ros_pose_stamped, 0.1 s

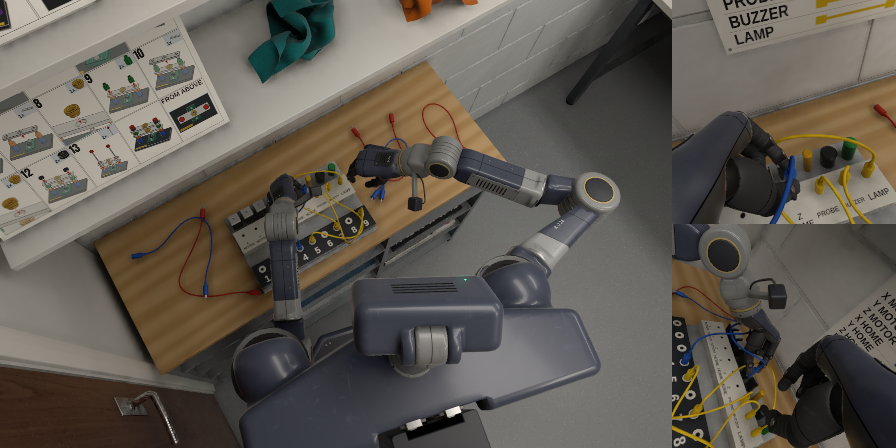R 458 -80 261, 12 21 -97, 49 84 24, 12, tips 15 28 124, 15 66 125, 6 44 75, -10 40 66, -22 39 59. L 531 50 123, 13 -46 -88, -96 -27 0, 2, tips 15 -35 124, 15 -60 126, 7 -45 63, -10 -43 56, -22 -42 52. Base. Camera -8 133 1444, 31 -10 -95, -30 -96 1
right_pose: {position: {x: 0.4584, y: -0.0803, z: 0.2612}, orientation: {x: 0.257, y: 0.959, z: 0.117, w: 0.032}}
right_gripper: {position: 0.0119}
right_thumb: {thumb_x: 0.0148, thumb_y: 0.0278, thumb_z: 0.1242}
right_index: {index_x: 0.0152, index_y: 0.0657, index_z: 0.1252}
right_middle: {middle_x: 0.0062, middle_y: 0.0436, middle_z: 0.0746}
right_ring: {ring_x: -0.0100, ring_y: 0.0399, ring_z: 0.0662}
right_little: {little_x: -0.0217, little_y: 0.0390, little_z: 0.0592}
left_pose: {position: {x: 0.5314, y: 0.0498, z: 0.1233}, orientation: {x: 0.771, y: -0.587, z: 0.197, w: 0.150}}
left_gripper: {position: 0.0019}
left_thumb: {thumb_x: 0.0151, thumb_y: -0.0354, thumb_z: 0.1244}
left_index: {index_x: 0.0155, index_y: -0.0597, index_z: 0.1259}
left_middle: {middle_x: 0.0067, middle_y: -0.0450, middle_z: 0.0631}
left_ring: {ring_x: -0.0097, ring_y: -0.0429, ring_z: 0.0564}
left_little: {little_x: -0.0217, little_y: -0.0417, little_z: 0.0517}
base: {forward: 0.0000, left: 0.0000, turn_left: 0.000}

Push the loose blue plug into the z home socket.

right_pose: {position: {x: 0.4584, y: -0.0801, z: 0.2612}, orientation: {x: 0.257, y: 0.959, z: 0.117, w: 0.032}}
right_gripper: {position: 0.0118}
right_thumb: {thumb_x: 0.0150, thumb_y: 0.0276, thumb_z: 0.1241}
right_index: {index_x: 0.0149, index_y: 0.0662, index_z: 0.1252}
right_middle: {middle_x: 0.0061, middle_y: 0.0437, middle_z: 0.0751}
right_ring: {ring_x: -0.0100, ring_y: 0.0399, ring_z: 0.0661}
right_little: {little_x: -0.0214, little_y: 0.0390, little_z: 0.0593}
left_pose: {position: {x: 0.5310, y: 0.0502, z: 0.1103}, orientation: {x: 0.802, y: -0.524, z: 0.242, w: 0.156}}
left_gripper: {position: 0.0000}
left_thumb: {thumb_x: 0.0155, thumb_y: -0.0437, thumb_z: 0.1222}
left_index: {index_x: 0.0165, index_y: -0.0500, index_z: 0.1230}
left_middle: {middle_x: 0.0066, middle_y: -0.0451, middle_z: 0.0631}
left_ring: {ring_x: -0.0102, ring_y: -0.0424, ring_z: 0.0565}
left_little: {little_x: -0.0211, little_y: -0.0409, little_z: 0.0522}
